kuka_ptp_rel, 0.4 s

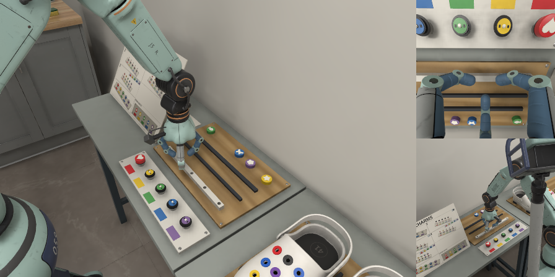R joints -12 34 110 -2 29 -55, 442 98 46, -1 0 -100, 36 93 0, 39, tips 0 -28 132, 24 13 133, -24 13 132. Torso joints 287. Base. Camera 240 -521 640, 33 71 -63, 90 -43 -2

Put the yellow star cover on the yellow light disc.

PTP_REL {A1 7.79, A2 6.86, A3 -15.99, A4 2.08, A5 8.99, A6 -9.60}
GRIP(39.0)
